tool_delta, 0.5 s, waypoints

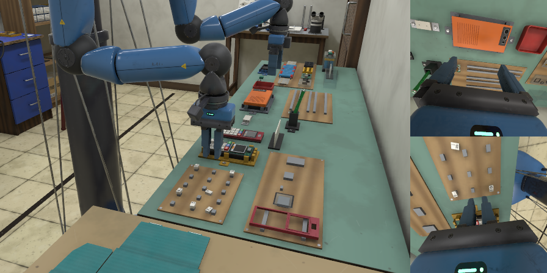R 24 391 754, 0 100 1, -96 0 28, 17. L 257 303 1243, 0 100 0, 36 0 93, 94. Base. Camera 440, 1 42 91, 100 -2 0

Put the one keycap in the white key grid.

R662494504500501496500 L500500501
